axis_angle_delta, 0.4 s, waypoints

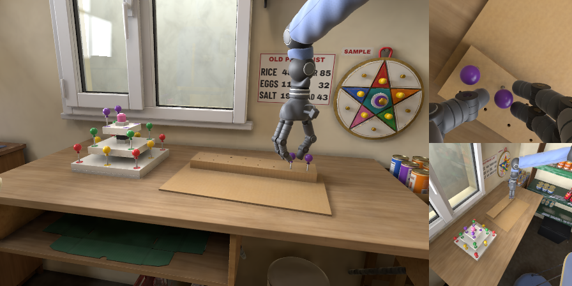R 762 -596 937, -1 0 -100, -48 88 1, 28, tips 0 -26 177, 15 24 178, -15 24 178. Base. Camera -104 -498 1196, 95 17 -26, 19 -98 2

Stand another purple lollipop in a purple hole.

position: -0.1 0.1 0.0; gripper: 1.6; thumb: 0.0 0.5 0.0; index: 0.0 -0.5 0.0; middle: 0.0 -0.6 0.0
base: 0.0 0.0 0.0
